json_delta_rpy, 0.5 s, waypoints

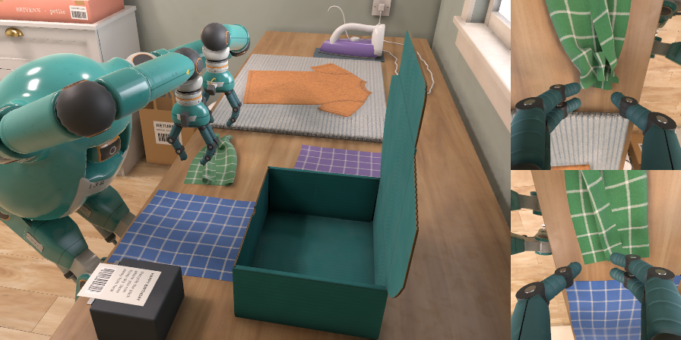R 410 25 829, 0 1 -100, 98 21 0, 37, tips 0 -28 145, 12 27 146, -12 26 146. L 369 235 832, 1 1 -100, -98 -21 -1, 40, tips 0 29 145, 12 -28 146, -12 -28 147. Base. Camera 953 -783 1382, -36 77 -53, 91 42 0

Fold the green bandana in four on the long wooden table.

{"right": {"position": {"x": -5.6, "y": -2.4, "z": -13.5}, "rotation": {"roll": 0.2, "pitch": -0.5, "yaw": 4.1}, "grip": 0.17, "thumb": {"thumb_x": 0.0, "thumb_y": 8.7, "thumb_z": -0.1}, "index": {"index_x": 0.0, "index_y": -8.1, "index_z": 0.3}, "middle": {"middle_x": 0.0, "middle_y": -7.4, "middle_z": 0.1}}, "left": {"position": {"x": 0.0, "y": -0.1, "z": -0.1}, "thumb": {"thumb_x": 0.0, "thumb_y": -0.3, "thumb_z": 0.1}, "index": {"index_x": 0.0, "index_y": 0.7, "index_z": -0.1}, "middle": {"middle_x": 0.0, "middle_y": -0.1, "middle_z": -0.1}}}
